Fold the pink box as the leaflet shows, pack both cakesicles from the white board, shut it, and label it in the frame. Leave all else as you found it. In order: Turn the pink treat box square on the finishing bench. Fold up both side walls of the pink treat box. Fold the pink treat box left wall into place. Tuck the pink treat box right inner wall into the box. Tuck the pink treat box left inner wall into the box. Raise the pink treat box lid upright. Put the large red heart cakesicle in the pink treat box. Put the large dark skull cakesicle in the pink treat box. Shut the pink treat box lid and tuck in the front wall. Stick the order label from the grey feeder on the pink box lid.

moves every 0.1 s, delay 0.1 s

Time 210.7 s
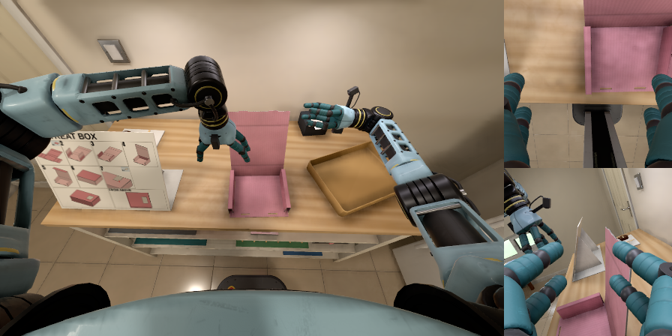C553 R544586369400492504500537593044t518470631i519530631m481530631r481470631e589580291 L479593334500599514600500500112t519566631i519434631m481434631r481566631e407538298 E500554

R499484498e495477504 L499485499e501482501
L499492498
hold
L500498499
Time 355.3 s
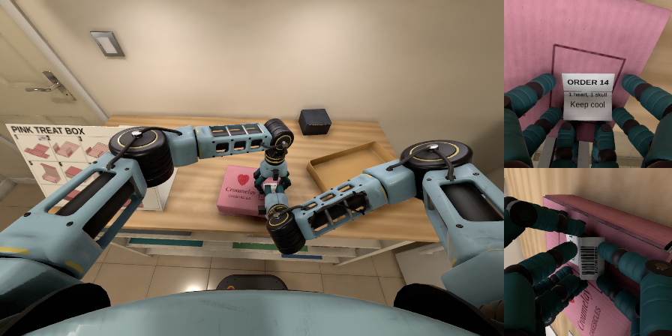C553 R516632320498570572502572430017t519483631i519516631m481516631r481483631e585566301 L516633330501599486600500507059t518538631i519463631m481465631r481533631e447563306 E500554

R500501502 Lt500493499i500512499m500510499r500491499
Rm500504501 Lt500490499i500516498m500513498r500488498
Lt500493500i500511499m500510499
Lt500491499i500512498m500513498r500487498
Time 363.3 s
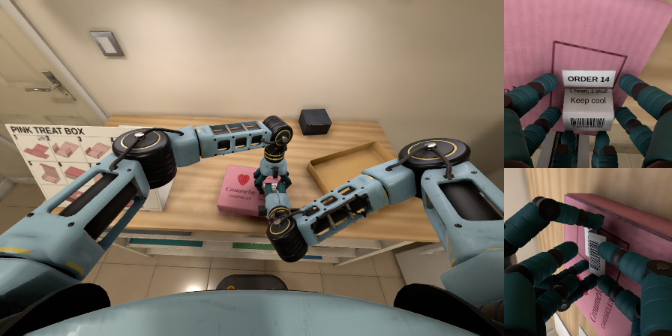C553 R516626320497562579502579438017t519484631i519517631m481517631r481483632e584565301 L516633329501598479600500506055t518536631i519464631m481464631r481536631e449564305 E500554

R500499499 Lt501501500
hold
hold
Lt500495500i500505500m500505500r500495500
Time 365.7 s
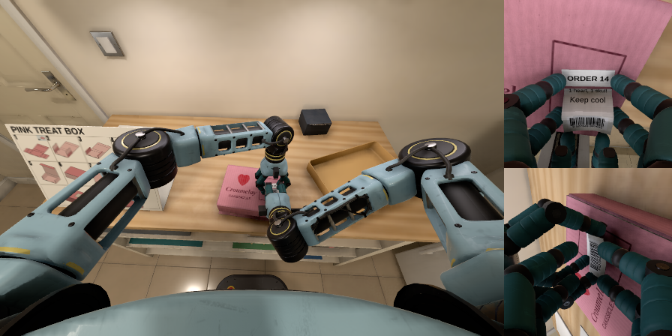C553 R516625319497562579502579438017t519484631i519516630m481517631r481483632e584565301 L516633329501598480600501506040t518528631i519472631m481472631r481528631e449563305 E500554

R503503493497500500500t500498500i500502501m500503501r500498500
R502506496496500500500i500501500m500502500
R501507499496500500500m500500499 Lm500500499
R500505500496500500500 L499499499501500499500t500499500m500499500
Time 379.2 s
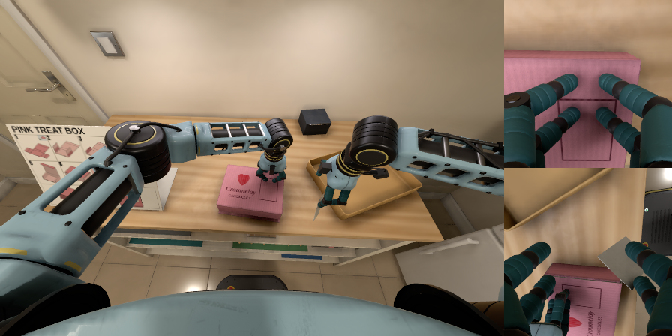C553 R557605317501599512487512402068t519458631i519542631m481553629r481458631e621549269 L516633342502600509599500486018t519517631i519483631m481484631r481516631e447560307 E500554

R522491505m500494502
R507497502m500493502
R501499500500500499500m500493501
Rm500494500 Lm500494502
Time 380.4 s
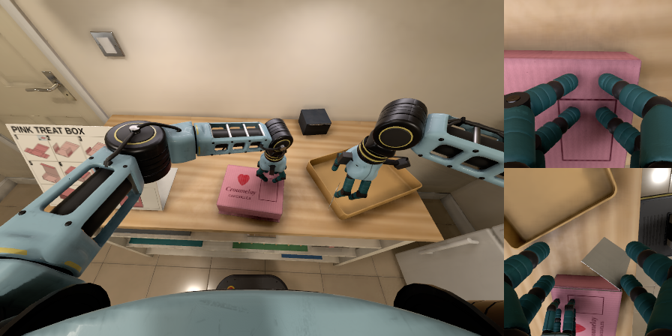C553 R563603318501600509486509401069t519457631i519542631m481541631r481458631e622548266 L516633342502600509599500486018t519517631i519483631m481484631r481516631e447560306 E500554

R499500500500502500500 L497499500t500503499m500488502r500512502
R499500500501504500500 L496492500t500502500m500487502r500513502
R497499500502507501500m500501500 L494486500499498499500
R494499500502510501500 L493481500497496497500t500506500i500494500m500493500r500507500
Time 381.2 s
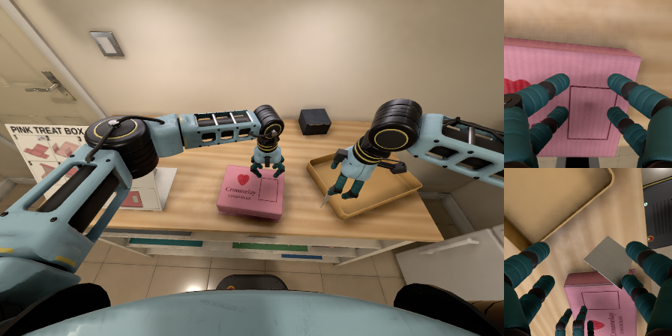C553 R559603319501599513464512407069t519457631i519542631m481543631r481458631e620548268 L511624342511599498599489501034t519525631i519475631m481473631r481527631e438558307 E500554

R473497508505524502500e488498525 L477479504478479484500
R471496508506526503500e485497527 L477479504478478484500r500499500
R469496508506527503500 L479480503478478484500
R468496509506527503500 L481482502478478484500t500506500i500494500m500495500r500505500
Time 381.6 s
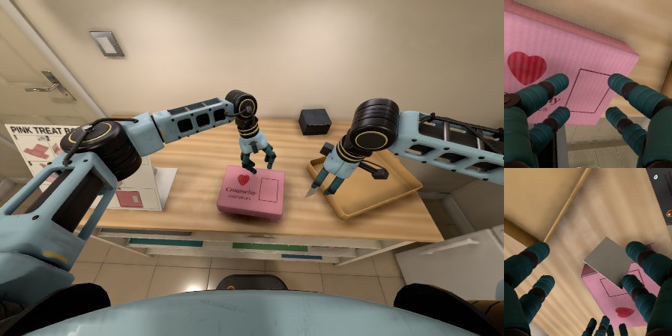C553 R549602323504598519435517426069t519457631i519542631m481543631r481457631e616548277 L504617344535591477590474534035t519526631i519475631m481474631r481526631e428561305 E500554

R467496509506527503500 L485485500478479484500
R467496510506527503500 L489488497478479484500
R467496510506526503500 L493490496478479484500
R469497509506525503500m500501499 L495492494479478484500
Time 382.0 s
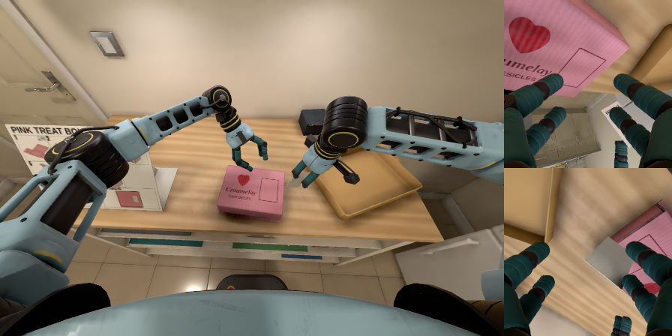C553 R538601326508597524415519451069t519457631i519542631m481543631r481457631e607548288 L501612343558575468573471562046t519531631i519469631m481469631r481531631e421565302 E500554

R471497508505523503500 L497492493479478483500
R473497507505521503500 L498493493479479484500
R477497506504518503500 L498493493478479483500
R481498505503514502500e480497515 L499493493478479484500
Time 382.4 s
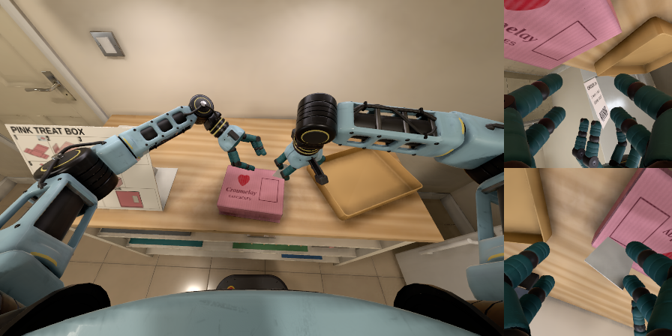C553 R530600329510596526406518472069t519457631i519542631m481544630r481457631e598549295 L501609341576557469552476582046t519531631i519469631m481469631r481531631e413572297 E500554

R486499504503511501500m500499500 L499494492478478484500
R490499502502507501500m500499501 L499494492480480485500
L499496494486486489500
hold
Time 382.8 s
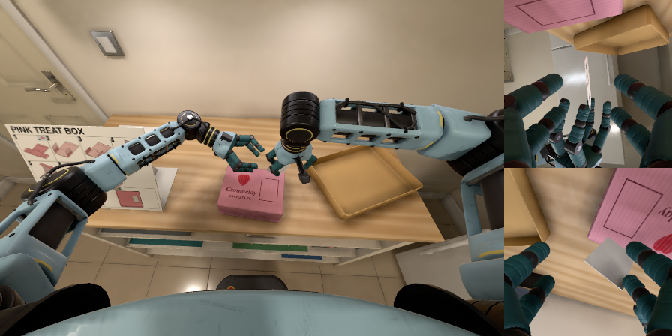C553 R526600330512595527403517482069t519457631i519542631m481543631r481457631e594548298 L501607339591536478528490596046t519531631i519469631m481469631r481531631e406578290 E500554

hold
L501500499499499499500
hold
hold
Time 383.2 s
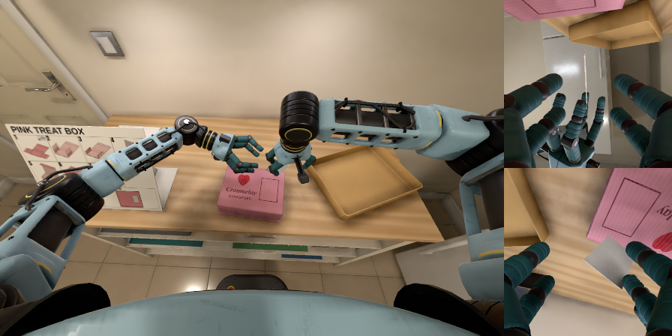C553 R526600330512596527403517482069t519457631i519542631m481543631r481457631e594548298 L501607339592533479525492597046t519531631i519469631m481469631r481531631e406579289 E500554

hold
hold
hold
L501499498
hold
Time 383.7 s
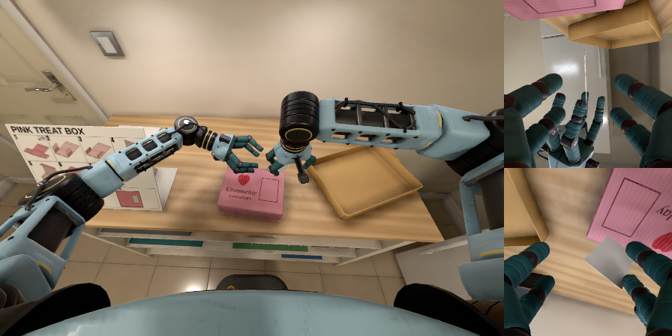C553 R526600330512595527403517482069t519457631i519542631m481543631r481457631e594548298 L501607339592533479525492597046t519531631i519469631m481469631r481531631e406579289 E500554

hold
hold
L506501497500501501500t500495500i500504500m500505500r500495500
L512503495499501502500
L517505494t500495500i500504500m500505500r500495500
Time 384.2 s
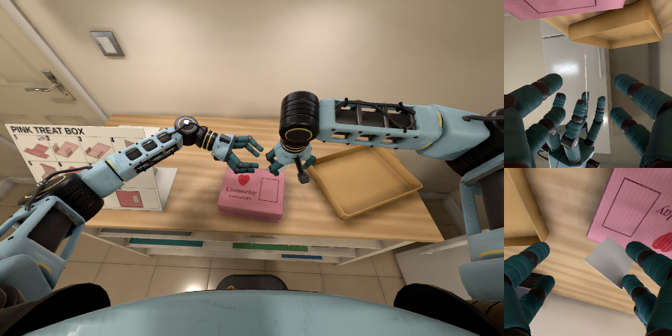C553 R526600330512595527403517482069t519457631i519542631m481543631r481457631e594548298 L502607339592534479525492596042t519529631i519471631m481471631r481529631e407579289 E500554

L519506493498500502500t500495500i500504500m500505500r500495500
L521507492t500495500i500504500m500505500r500495500
L522507492t500495500i500510500m500505500r500495500
L519506494t500495500i500506500m500505500r500495500
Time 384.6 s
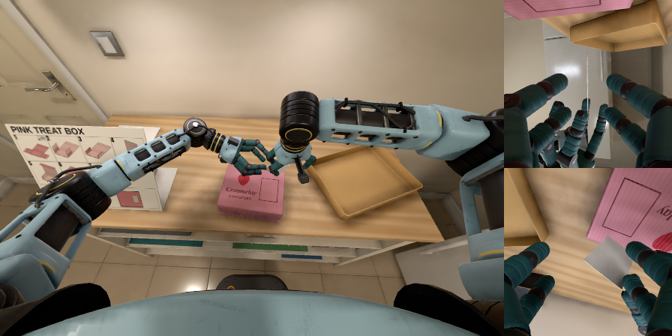C553 R526600330512595527403517482069t519457631i519542631m481543631r481457631e594548298 L508609337591535478526494596031t519523631i519475631m481477631r481523631e410580291 E500554

L513504496t500495500i500504500m500505500r500495500
L509503497t500498500m500502500r500498500
Rm500499499 L506502497t500494498i500510497m500510497r500490497
L504501497t500498500i500503500m500502500r500498500
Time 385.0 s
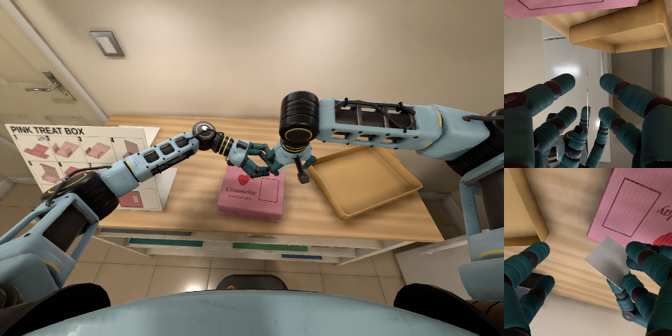C553 R526600330512595527403517482069t519457631i519542631m481543631r481457631e594548298 L513611336591535478526494596021t519518631i519481631m481482631r481518631e412581292 E500554

L502500498t500495498i500508497m500509497r500491497
Lt500502501i500497501m500498501r500502501
Rm500501500 Lt500496499i500507498m500507498r500493498
Lt500499502i500500502m500501502r500499502
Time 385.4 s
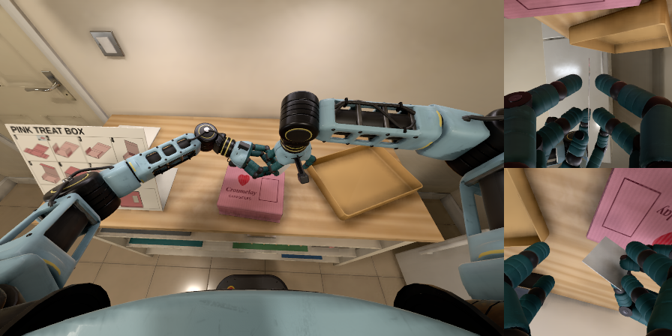C553 R526600330512595527403517482069t519457631i519542631m481542630r481457631e594548298 L514611336591535478526494596012t519514630i519487629m481488630r481513630e413581292 E500554

Rm500501501 Lt500497501i500501502
Lt500497501i500501502m500501502r500499502
Lt500495500i500503501m500504501r500496501
Lt500495500i500505500m500505500r500495500
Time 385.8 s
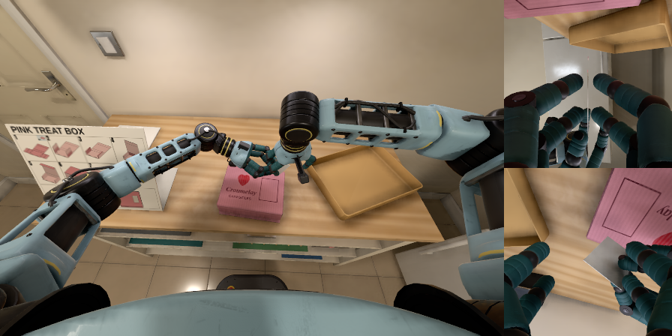C553 R526600330512595527403517482069t519457631i519542631m481543631r481457631e594548298 L514611336591535478526494596006t519511631i519488631m481490631r481511631e413581292 E500554

Lt500495500i500505500m500506500r500494500
Lt500496500i500505500
Lt500494497i500510496m500511495r500489495
Lt500485491i500523486m500524485r500476485
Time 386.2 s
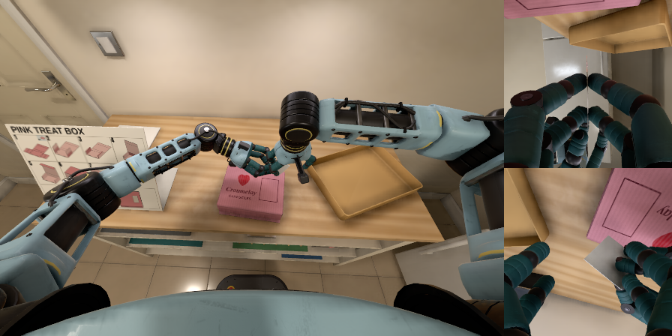C553 R526600330512595527403517482069t519457631i519542631m481543631r481457631e594548298 L514611336591535478526494596000t519506632i519492632m481493632r481507632e413581292 E500554

Lt500478485i500533475m500535473r500465473
Lt500478485i500533474m500535472r500465472
Lm500534473r500466473
Li500532475
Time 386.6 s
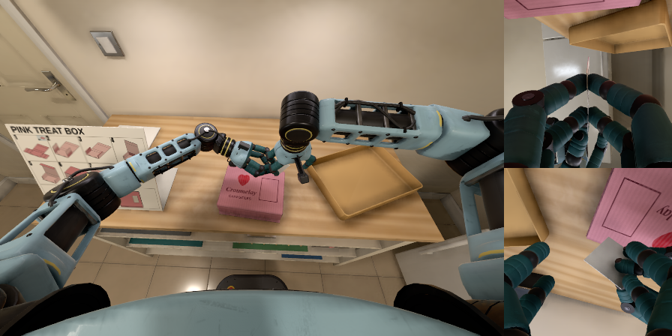C553 R526600330512595527403517482069t519457631i519542631m481543631r481457631e594548298 L514611336591535478526494596000t519504630i519495630m481495631r481505631e413581292 E500554

hold
Lt500479487
hold
L499499499
hold
Rm500500499
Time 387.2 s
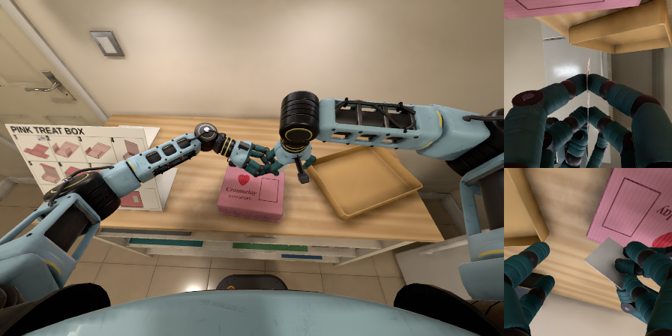C553 R526600330512595527403517482069t519457631i519542631m481543631r481457631e594548298 L514611336591535478526494596000t519504629i519495630m481495631r481505631e413581292 E500554

hold
hold
R500498497m500499500
R500496495
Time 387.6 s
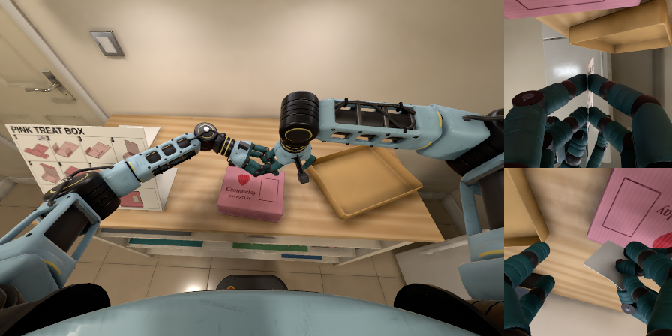C553 R526600330512595527403517482069t519457631i519542631m481544630r481457631e594548298 L514611336591535478526494596000t519504629i519495630m481495631r481505631e412581292 E500554

R500495493m500498500
R500495493m500499500
R500495493
R500495493
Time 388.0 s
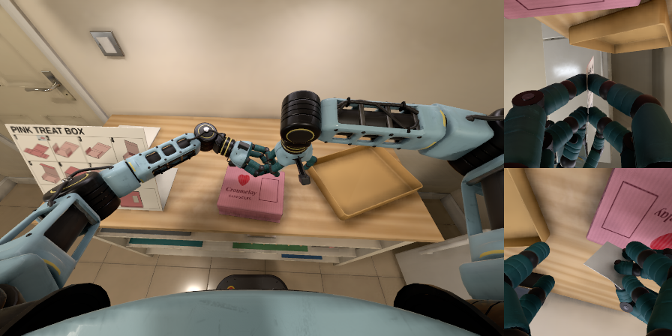C553 R526598328512595527403517482069t519457631i519542631m481543631r481457631e594547298 L514611336591535478526494596000t519504629i519495630m481495631r481505631e413581292 E500554

R500495493
R500495493
R500495493
R500496493
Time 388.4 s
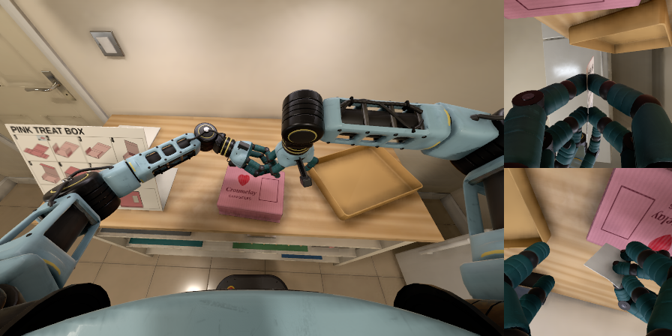C553 R526597326512595527403517482069t519457631i519542631m481543631r481457631e595546298 L514611336591535478526494596000t519504629i519495630m481495631r481505631e413581292 E500554

R500497495
hold
R500499498
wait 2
R509506496498503507500t500505500i500495500m500494500r500505500 L498501498509505501500
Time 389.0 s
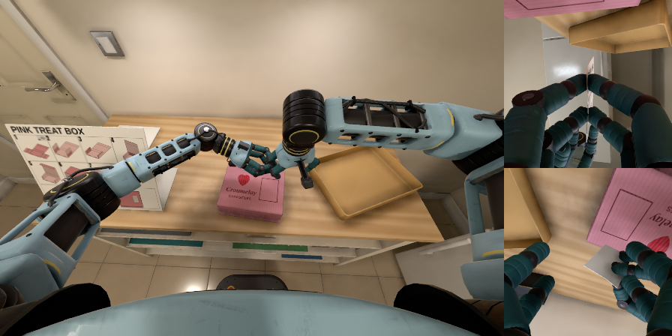C553 R526596325512595527403517482069t519457631i519542631m481543631r481457631e595546298 L514611336591535478526494596000t519504629i519495630m481495631r481505631e413581292 E500554

R517514494495505514500 L496503498517511502500t499480488r500466473
R524520492493507520500r500505500 L495505498524515503500
R526522492493507521500t500506500i500490500m500490500r500509500 L496505497526516504500
R523522493493506521500t500501500i500499500m500499500r500501500 L496505497526516504500
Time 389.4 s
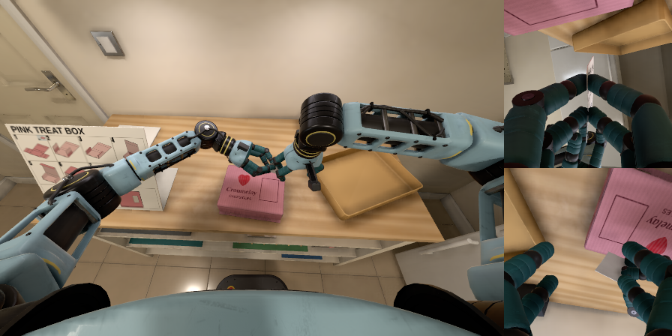C553 R531601324498598521401501487059t519462631i519538631m481537631r481462631e607551288 L512613335587542475537477590000t518505630i519495630m481495631r481505631e413580293 E500554

R519523494494506520500t500504500i500496500m500497500r500504500 L494504497526517503500
R513524496494506518500t500505499i500493499m500493499r500508499 L493505497526517503500
R508525498495506517500t500503500i500498500m500498500r500502500 L493505497526517503500
R502526500495505515500t500506499i500490498m500490499r500510498 L495506497526516503500
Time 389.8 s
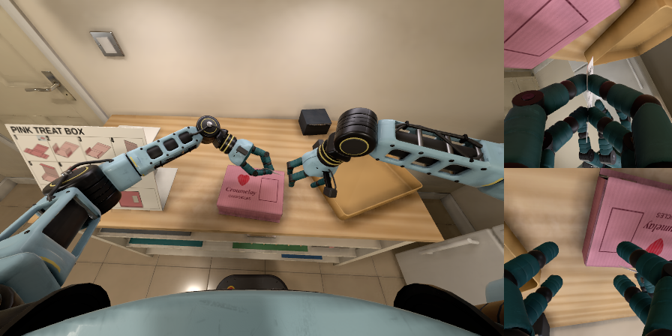C553 R536609322477596515403477495047t519468631i519531631m481531630r481469631e616555275 L510615335580553473554454570000t518505630i519495630m481495631r481505631e413578294 E500554

R499527501496505514500t500499500i500502500m500502500r500498500 L497507496527516503500
R496528502496504514500m500503501 L499510495528517503500
R495528502496504513500 L501513494528517504500
R494529502496504513500 L504515494528518504500
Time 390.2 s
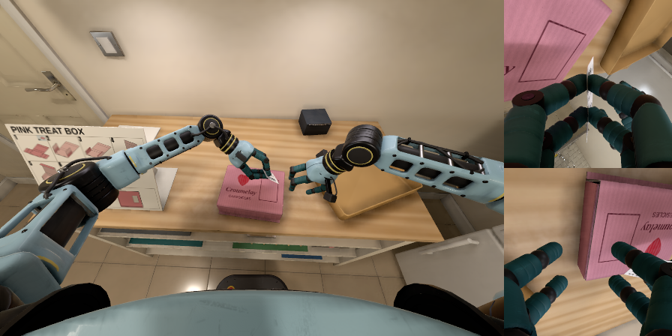C553 R536620323459591511409459503047t519468631i519532631m481531631r481469631e618559271 L510619334572566478569437536000t518505630i519495630m481495631r481505631e413576295 E500554

R494529502496504513500 L506517493528518504500
R494529502496504513500 L507518492529518503500
R494527503496504513500 L507518493527517503500
R496519502 L505517494520512502500
